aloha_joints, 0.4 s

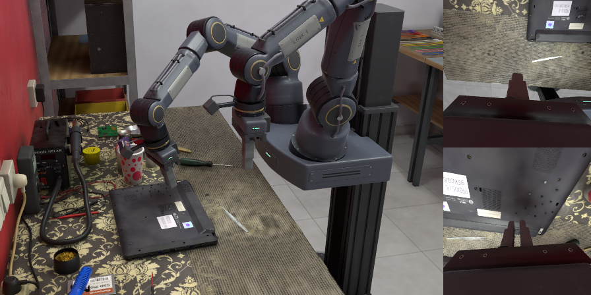R joints -33 78 0 53 -13 76 22, 479 120 66, -25 -9 -96, 35 -94 0, 10. L joints -3 3 -26 111 -20 59 -14, 340 384 233, 0 1 -100, 0 -100 -1, 0. Torso joints 499. Base. Camera 653 1405 747, -22 -89 -41, -97 24 1
[-0.048, 0.055, -0.457, 1.944, -0.355, 1.032, -0.242, 0.00, -0.583, 1.358, 0.008, 0.924, -0.226, 1.325, 0.385, 0.09, 0.499, 0.000, 0.000, 0.000]

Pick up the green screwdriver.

[-0.049, 0.054, -0.457, 1.944, -0.355, 1.031, -0.242, 0.00, -0.596, 1.307, 0.012, 0.931, -0.220, 1.371, 0.387, 0.09, 0.500, 0.000, 0.000, 0.000]
